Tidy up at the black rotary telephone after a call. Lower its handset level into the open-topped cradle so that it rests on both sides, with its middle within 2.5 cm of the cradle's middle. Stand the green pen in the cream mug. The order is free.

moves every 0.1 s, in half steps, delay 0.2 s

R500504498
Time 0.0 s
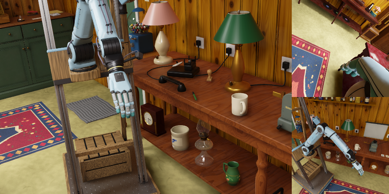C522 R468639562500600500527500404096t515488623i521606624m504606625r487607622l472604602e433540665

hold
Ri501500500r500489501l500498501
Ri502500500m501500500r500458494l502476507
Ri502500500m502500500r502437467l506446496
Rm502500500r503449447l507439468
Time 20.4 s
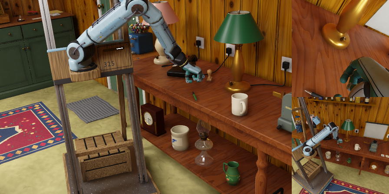C522 R553688735501600504600499497012t517527606i518565607m506544574r490540566l478539559e482563690

R497560459m500500502l500500501
R498544475498498500500
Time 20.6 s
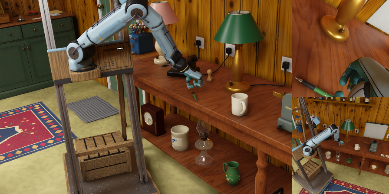C522 R553694727500600502600500501004t518532604i519559605m506543572r490540565l479539558e482567684

Ri500501500
hold
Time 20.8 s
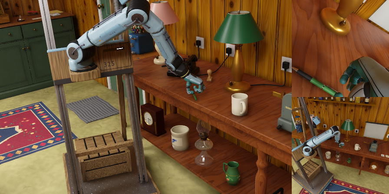C522 R553700723500600500600500502010t517529606i518565607m506543574r490540566l479539559e484572680

hold
hold
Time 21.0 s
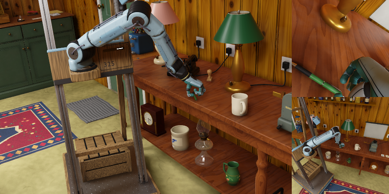C522 R553702722500600500600500503011t517528606i517565607m506543574r490540566l479539559e484574679

hold
hold
R500504500
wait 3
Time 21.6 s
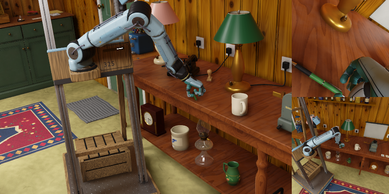C522 R553702722500600500600500503011t517528606i518566607m506543574r490540566l479539559e484574679

hold
R498504498
R498508498
R496512497
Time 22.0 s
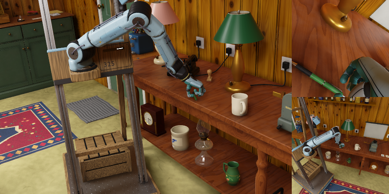C522 R553703722500600500600500503011t517528606i518566607m506543574r490540566l479539559e485575679

R498516498
R498516498
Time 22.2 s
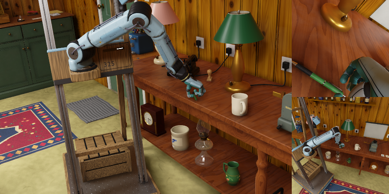C522 R552703722500600500600500503011t517528606i518566607m506543574r490540566l479539559e485575678

R498516498
R498516498
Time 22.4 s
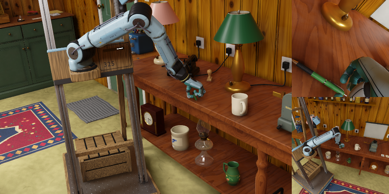C522 R552704722500600500600500503011t517528606i518566607m506543574r490540566l479539559e485576678

R498518498
R498516498
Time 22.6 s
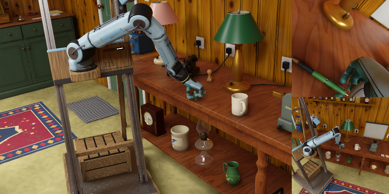C522 R552706722500600500600500503011t517528606i518566607m506543574r490540566l479539559e485577678

R500514498
R500510498
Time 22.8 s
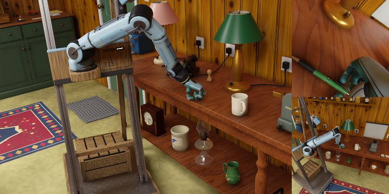C522 R552707722500600500600500503011t517528606i518566607m506543574r490540566l479539559e486578678

R498502498i500500501
hold
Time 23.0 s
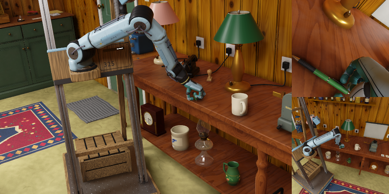C522 R552708722500600500600500503011t517528606i518565607m506543574r490540566l479539559e486579677

hold
hold
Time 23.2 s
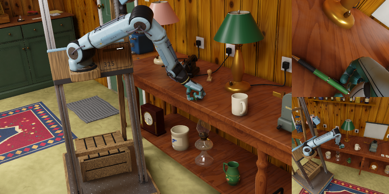C522 R552707722500600500600500503011t517528606i518565607m506543574r490540566l479539559e486579677

Ri499501501
hold
Ri499500501
Rt500504500i500496500
R500504498t500505500i500495500
Ri501495500
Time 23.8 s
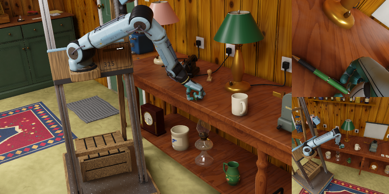C522 R552707722500600500600500503011t517528606i517565608m506543574r490540566l479539559e486579677

Ri500495500
Rt500502500i500495500
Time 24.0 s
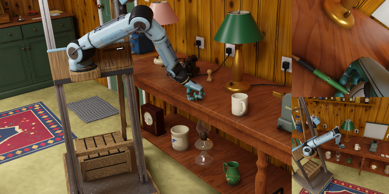C522 R552707722500600500600500503006t517532606i518562608m506543574r490540566l479539559e486579677

Ri500495500
Rt500503500i500495500
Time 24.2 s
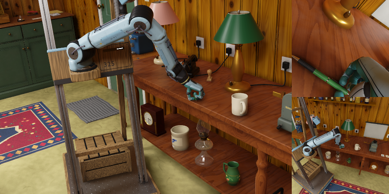C522 R552707722500600500600500503003t517533606i518559608m506543574r490540566l479539559e486579677

Rt500500499i500499499
Rt501502498i501498498m500500497r500500497l500500498
